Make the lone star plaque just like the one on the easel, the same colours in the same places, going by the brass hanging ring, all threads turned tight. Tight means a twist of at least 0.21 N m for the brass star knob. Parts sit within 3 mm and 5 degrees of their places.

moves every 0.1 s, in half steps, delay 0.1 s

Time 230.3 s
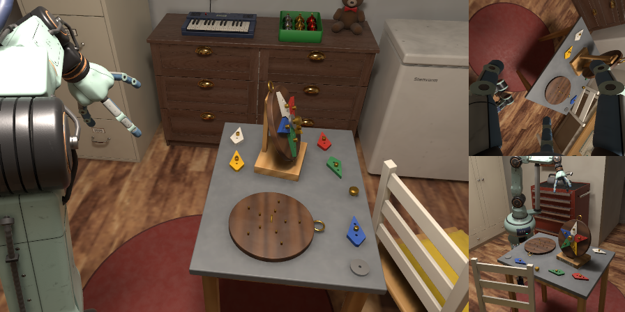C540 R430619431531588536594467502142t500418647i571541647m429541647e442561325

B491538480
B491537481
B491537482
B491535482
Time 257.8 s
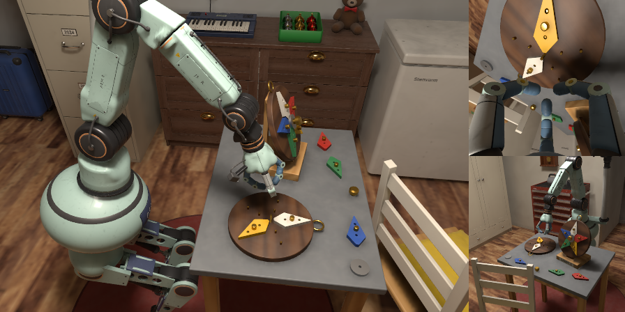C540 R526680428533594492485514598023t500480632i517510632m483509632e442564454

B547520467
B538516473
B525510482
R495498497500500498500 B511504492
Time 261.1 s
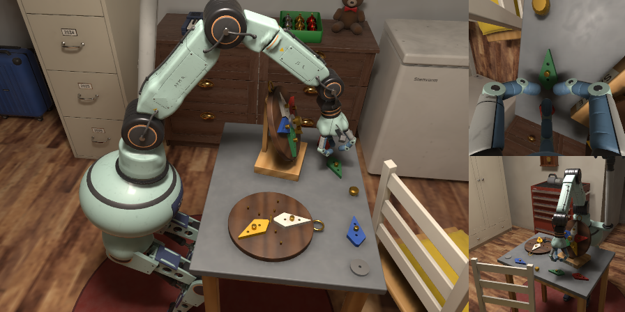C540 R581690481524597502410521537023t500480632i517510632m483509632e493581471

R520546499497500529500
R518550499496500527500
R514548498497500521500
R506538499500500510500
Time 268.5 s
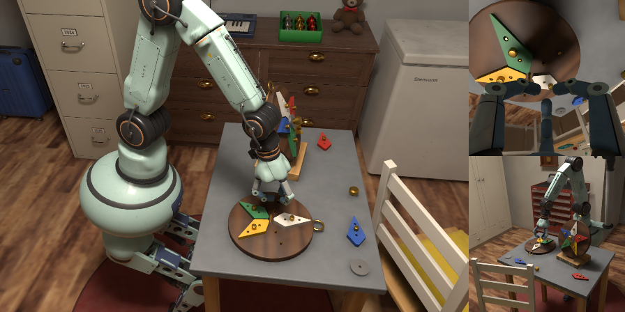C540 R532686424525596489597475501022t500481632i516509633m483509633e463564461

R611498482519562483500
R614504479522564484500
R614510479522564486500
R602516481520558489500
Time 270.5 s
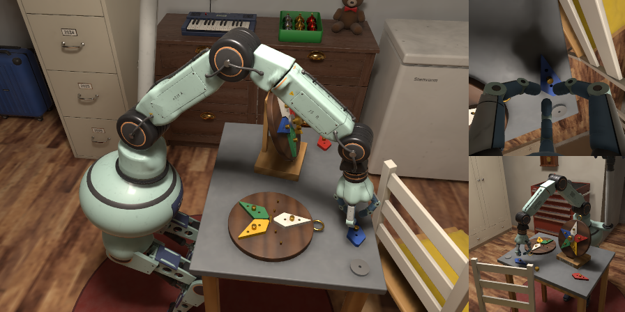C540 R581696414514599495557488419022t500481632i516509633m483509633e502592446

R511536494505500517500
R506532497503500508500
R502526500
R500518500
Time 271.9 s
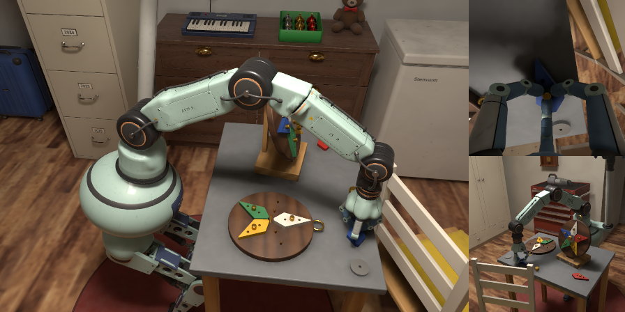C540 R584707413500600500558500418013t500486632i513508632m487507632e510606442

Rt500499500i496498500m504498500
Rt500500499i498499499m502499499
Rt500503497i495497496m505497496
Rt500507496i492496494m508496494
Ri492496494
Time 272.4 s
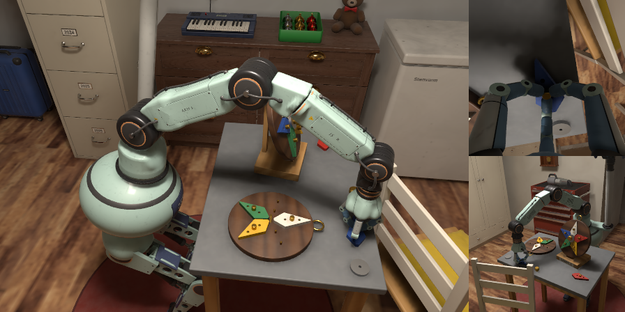C540 R584707413500600500558500418010t500487632i511506632m489506632e510606442

R500496500
R500486500t500505497i493495495m507496495
R498470500
R494452503500500498500
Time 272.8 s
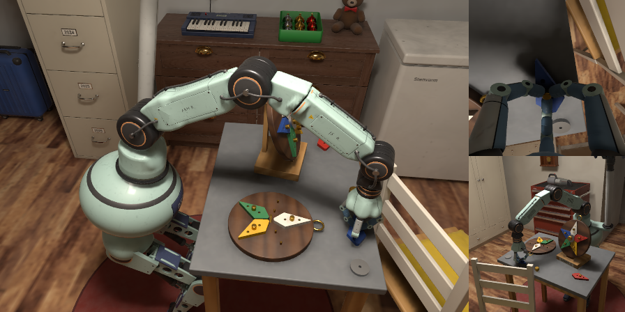C540 R584705413500600500558500418009t500487631i511506632m489506632e510605442

R485442507497502492500
R471438511493504483500
R454442516492504475500
R437450522489506467500
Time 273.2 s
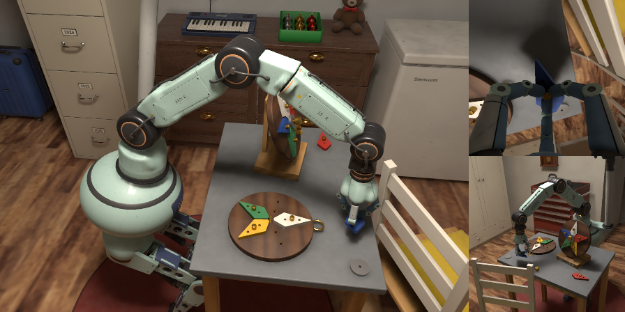C540 R579692415510599496556491417009t500487631i511506632m489506632e503594445

R425460526489508467500
R414470532494508475500
R404482534498508486500
R396494535502510498500
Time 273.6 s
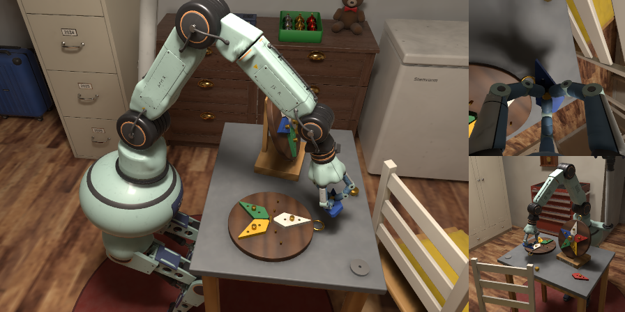C540 R563684421531594488547474416009t500487631i511506632m489506632e482573454

R399502537508510509500
R408508533511510520500
R419514527513510528500
R431520523514508534500
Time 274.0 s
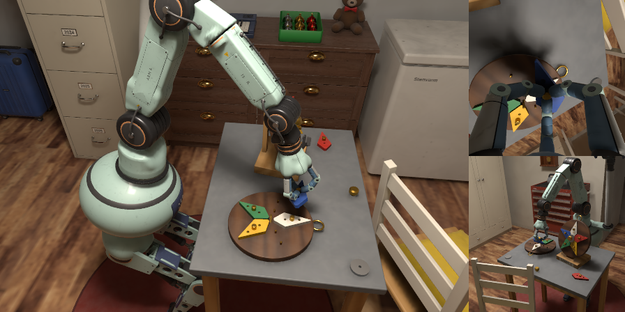C540 R541684428522597491542482411009t500487631i511506632m489506632e468566460

R448524519514506534500
R464530514510504527500
R479530507507502517500
R490524504
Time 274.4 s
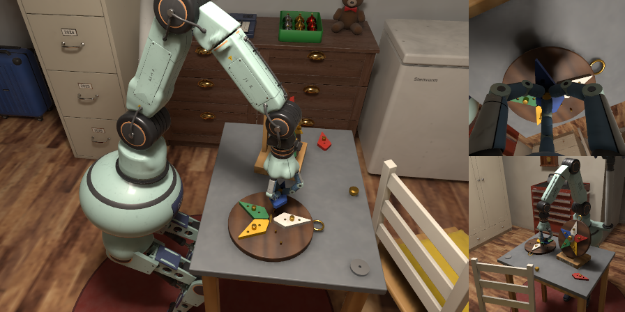C540 R530690432501600499540499409009t500487631i511506632m489506632e471567458

R496516501
hold
hold
hold
R500506500
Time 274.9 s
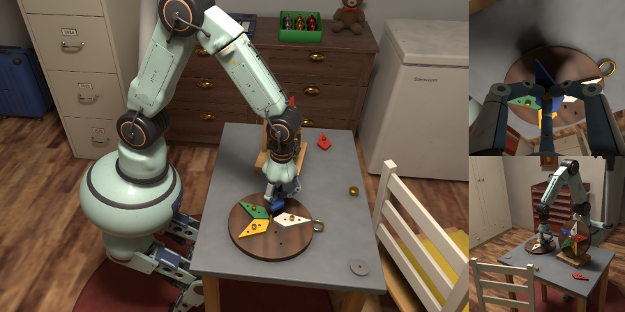C540 R529692432500600500540500409009t500487631i511506632m489506632e473568458

R500516500
R500524498
R500528498
R500528500
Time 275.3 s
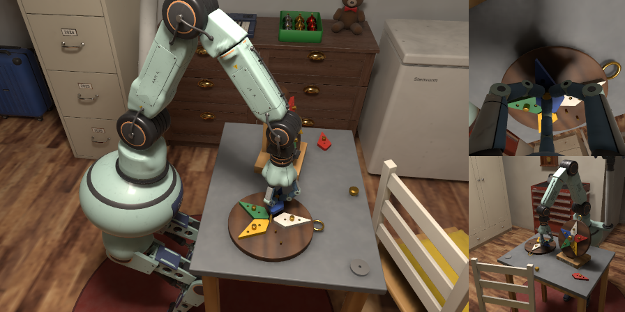C540 R529696432500600500540500409009t500487631i511506632m489506632e475569457

R500524500
R500518500
R500510500m507495495
R500506500
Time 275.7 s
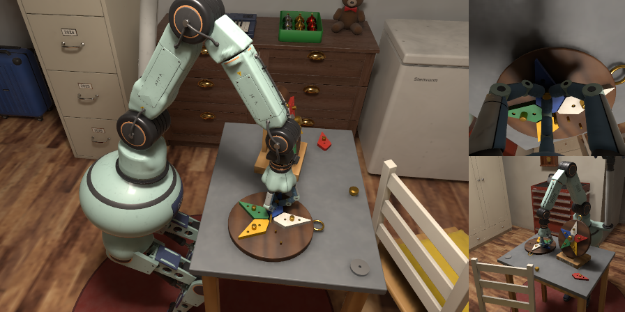C540 R529701432500600500540500409009t500487631i511506632m489506632e478571456

R500502500
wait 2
R500500500t500502499i497497498m503497498
R500496500t500500501i499500500m501500500
R500488500t500498500i502501500m498501500
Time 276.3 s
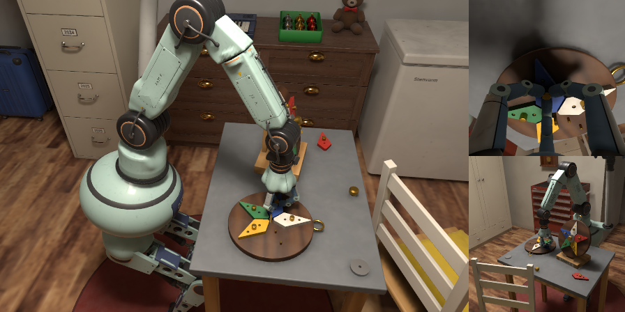C540 R529701432500600500540500409009t500487632i511506632m489506632e478571455

R502478500t500496500i504502500m496502500
R512466502500500498500t500495499i504502499m496502499
R528456508499498494500t500497500m497502500
R555460513498492486500t500498500i502502500m498502500
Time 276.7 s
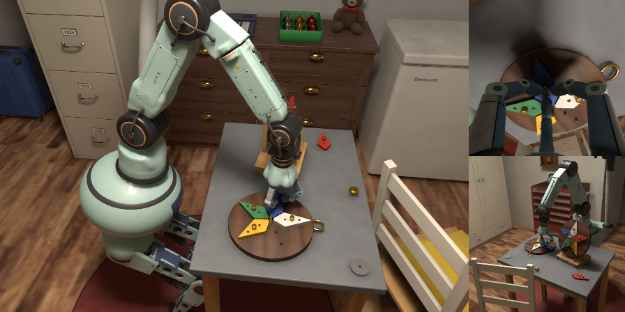C540 R531695432501600500541499409018t500482632i514508632m485508632e476570457

R582468519495490479500i502501501m498501501
R603476524494488475500t500499501
R614480526494486473500
R614482530492486473500
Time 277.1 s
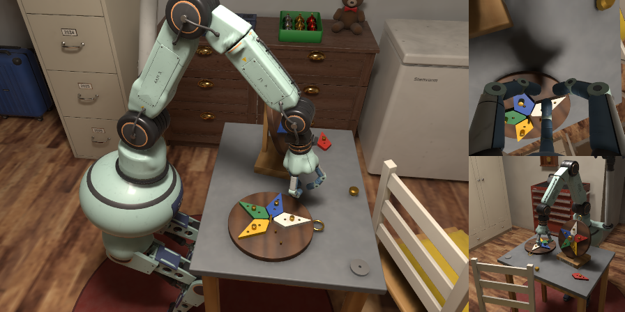C540 R551689437517598496547489412022t500481632i516509632m484509632e476569459

R612486541492484475500
R601490559495482481500
R587494577498482486500
R574498593498480490500
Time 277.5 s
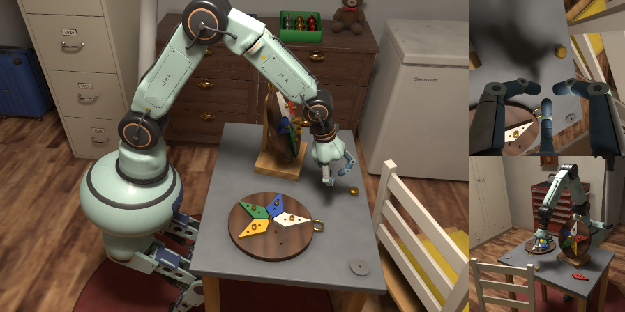C540 R577686450533594495556476420022t500481633i516509632m483509632e486575462

R566500605499478496500
R554500611502480500500
R541502613502480502500
R514504613499482506500
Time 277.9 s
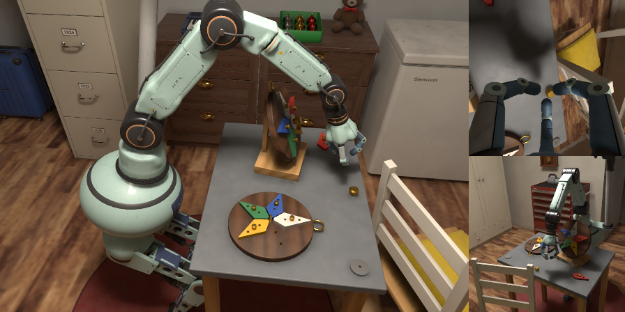C540 R588686471535594500566476429022t500481633i516509632m483509632e492579467

R493508617500484512500
R478508617501484516500
R469508619501484518500
R467508611501486516500
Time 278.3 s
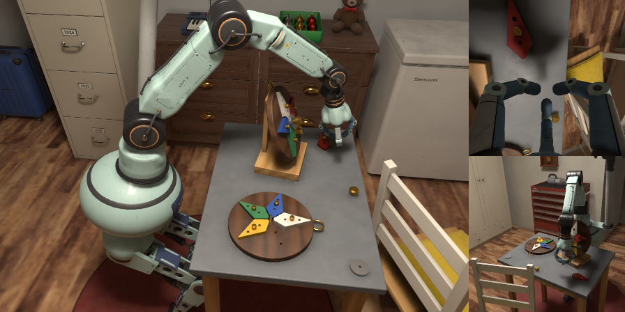C540 R585687497525597503576482438022t500481633i516509632m483509632e496583476

R469508598501488516500
R477506573500492512500
R487504545501494508500
R495502521
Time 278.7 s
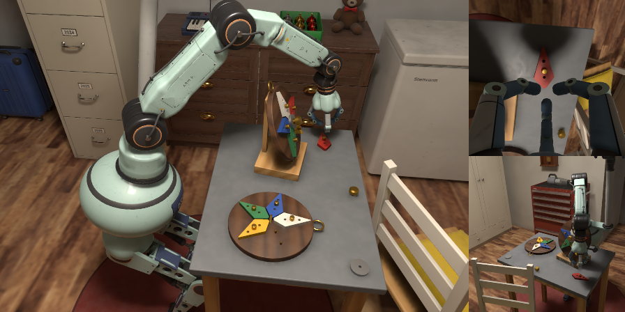C540 R579689517514599504583490445022t500481633i516509632m483509632e498587485

R499500504
hold
hold
hold
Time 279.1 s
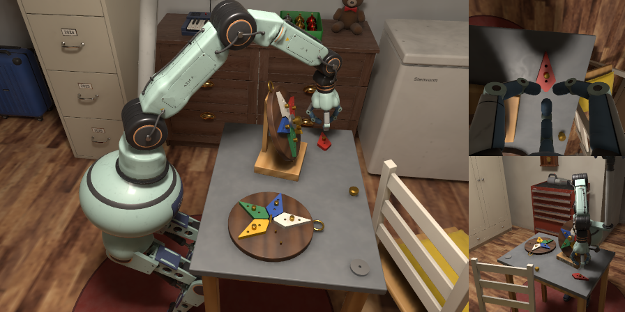C540 R579689517514599505583491445022t500481633i516509632m483509632e498587485

hold
R502510500499500504500
R504522501497500507500
R509536503496500511500
R511548502494500515500
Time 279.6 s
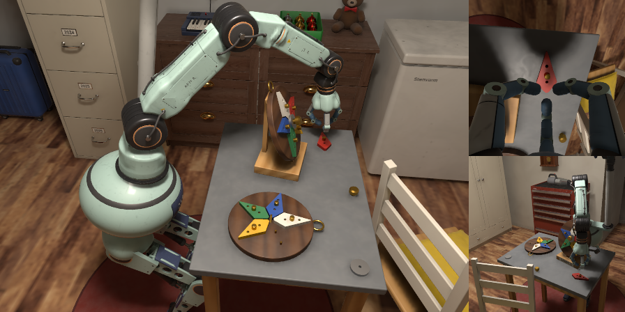C540 R579691517511599504583493445022t500481633i516509632m483509632e500589486

R511552502494500515500
R506548501496500511500
R502540502499500506500
R500530500
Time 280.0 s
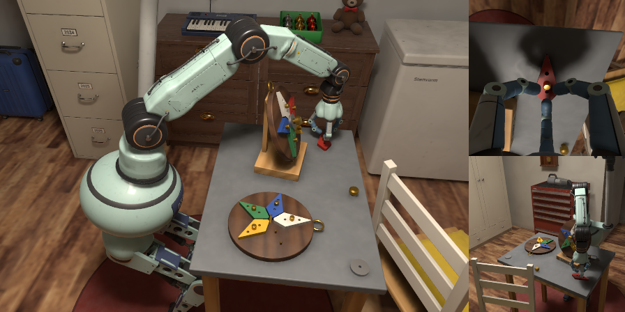C540 R581702517501600500584499445022t500481633i516509632m483509632e508599489

R500520500
R500512500
hold
Rm500501500
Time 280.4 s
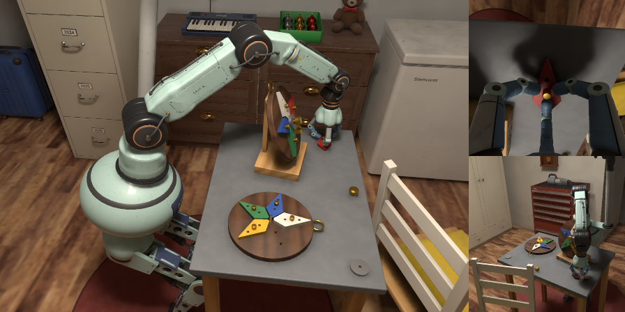C540 R581707517500600500584500445022t500481632i516509632m483509632e509602490

hold
Rt500499500
Rt500505500i496498500m504498500
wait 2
Rt500504500i496498500m504498500
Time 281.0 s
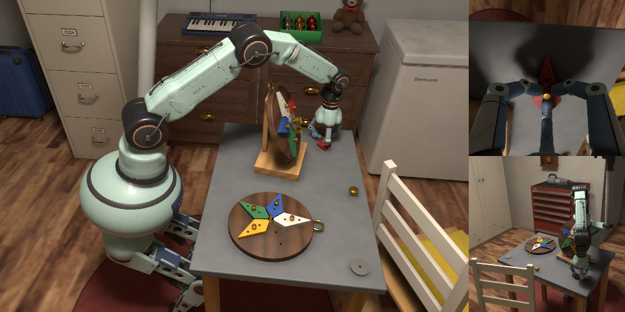C540 R581707517500600500584500445015t500485632i514508632m486508632e509602490

Rt500504500i496498500m504498500
Rt500501500i499499500m504498500
Ri499499499m501499499
Rt500502497i495497496m504497496
Rt500505496i492495494m507496494
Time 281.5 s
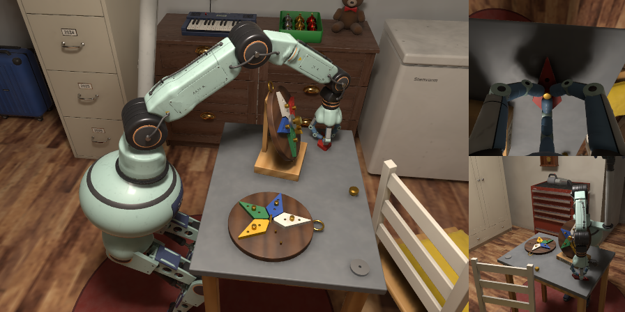C540 R581706517500600500584500445011t500487632i512507632m489507632e509602490

Rt500506496i491495494m508495494
Ri492496495m507496495
R500490500
R500478500i493496495
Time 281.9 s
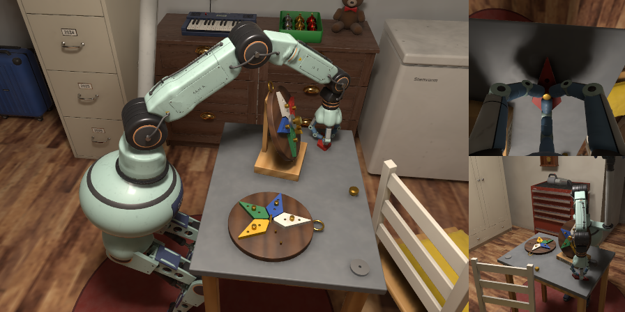C540 R581707517500600500584500445009t500488631i511506631m489506631e509602490

R501460496500504498500t500505497
R502448486499510496500
R500444462501522492500
R502448435504536485500
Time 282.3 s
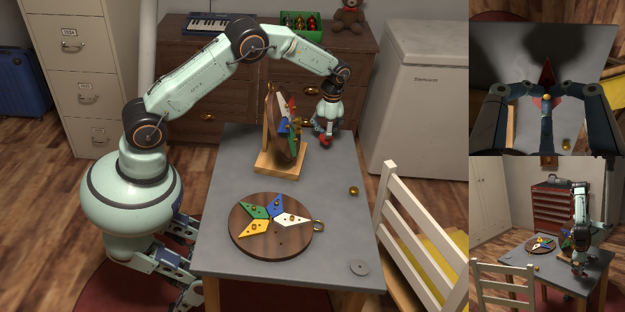C540 R581697515502600500580498440009t500488631i511506631m489506631e507598488

R503458408507550479500
R502464390508560474500
R501468382512564472500
R499472381516568473500
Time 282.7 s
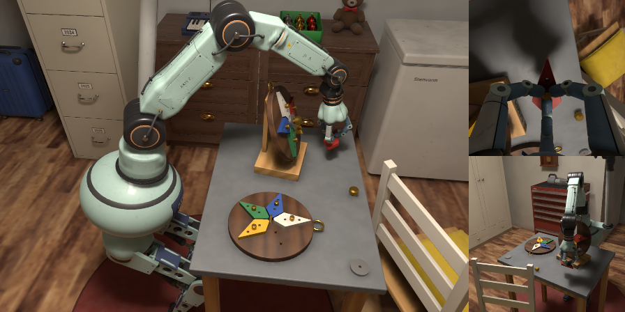C540 R582688494520598501549491414009t500488631i511506631m489506631e497585478

R489478382517568479500
R479484386518568485500
R465490386519572491500
R455494388520576497500
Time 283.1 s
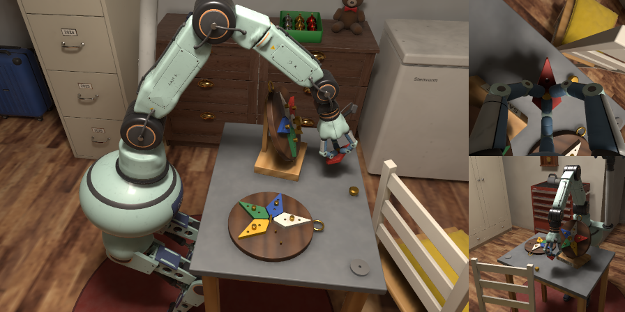C540 R579684468534594500497501400009t500488631i511506631m489506631e487576468

R450498391518576499500
R448500391518574499500
R446502391518574499500
R440502394519574503500
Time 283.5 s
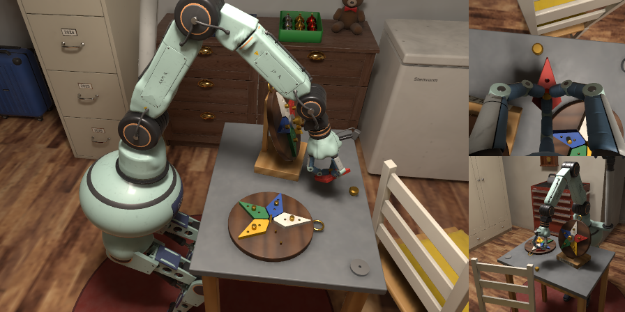C540 R568683443534594494444516419009t500488631i511506631m489506631e479571462

R431504402520572509500
R422506409520572513500
R414510419521570519500
R409510424520568523500
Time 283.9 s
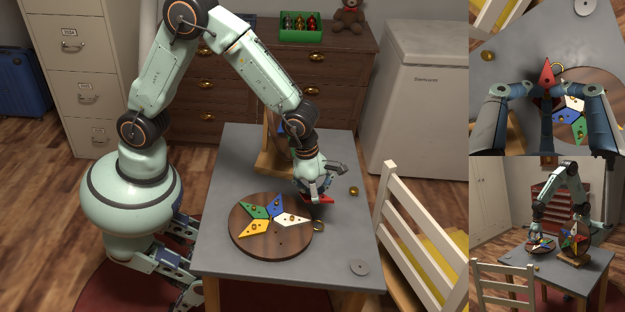C540 R552684422524597493409520464009t500488631i511506631m489506631e475569457

R410512430516564526500
R416516435514560526500
R435524448509548521500
R456528465505532515500
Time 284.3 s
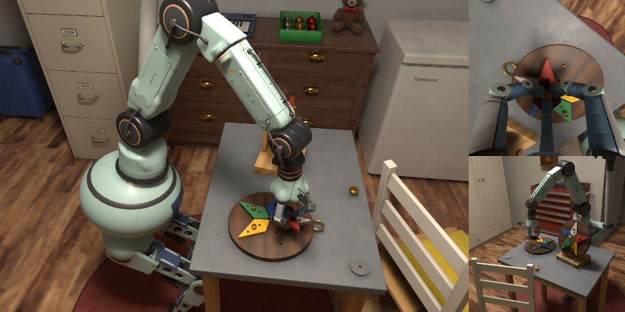C540 R532687407505600499401505513009t500488631i511506631m489506631e474570451

R477526483502516510500
R493520495
hold
R500502500
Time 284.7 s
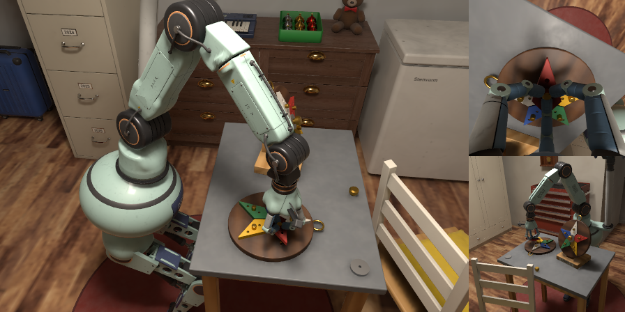C540 R528692404500600500403500524009t500488631i511506631m489506631e477572447

hold
hold
R500508502
R502516502
R502524502
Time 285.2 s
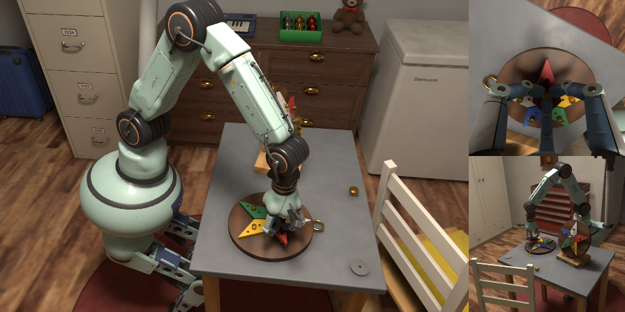C540 R528693404500600500403500523009t500488631i511506631m489506631e478573446

R500528502
R500528502
R500526502i493495495
R500518500
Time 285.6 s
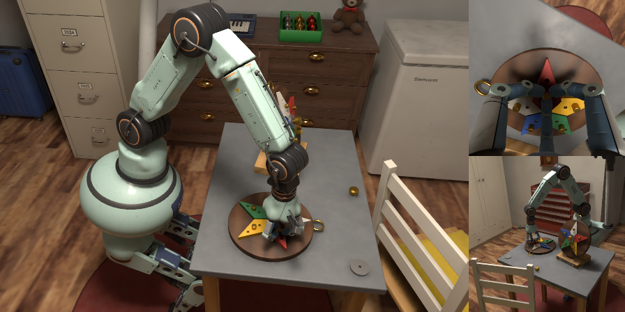C540 R528699404499600500403500523009t500488631i511506631m489506631e480575445

R500512500
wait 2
Rt500504498i495496496m505497497
R500498500t500501499i498499499m502499499
R500490500t500499500i501500500m499501500
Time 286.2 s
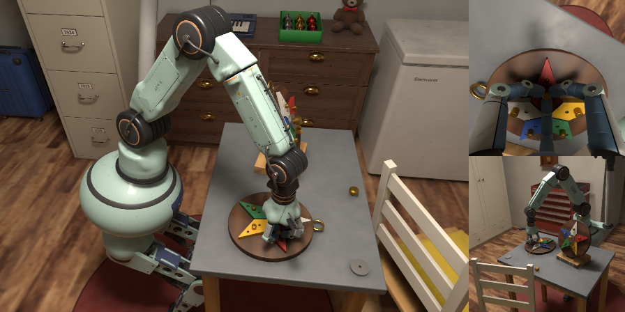C540 R528701404500600500403500523009t500487631i511506631m489506631e482576444

R502480500t500497500i503502500m497502500
R504466497499498496500t500495500i504503500m496503500
R510458496497492492500t500482500i515509500m485509500
R519458495490484487500t500481504i517510505m483510505
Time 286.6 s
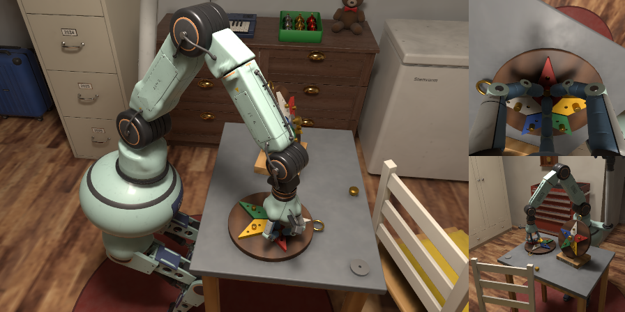C540 R529697404501600499403501523015t500484632i513508632m487508632e479574445

R531462491485478480500
R542468485480470477500m492504504
R552476481476462476500
R567482477475454482500
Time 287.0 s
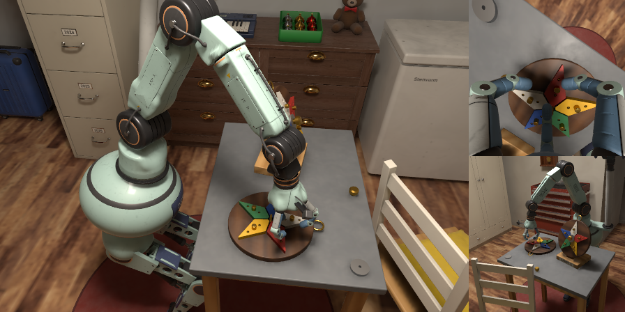C540 R537688401518598488402518501053t500466635i530517636m470517636e474570450

R580488471476448490500
R594500465477440498500
R599510464476436504500
R598520466479438507500
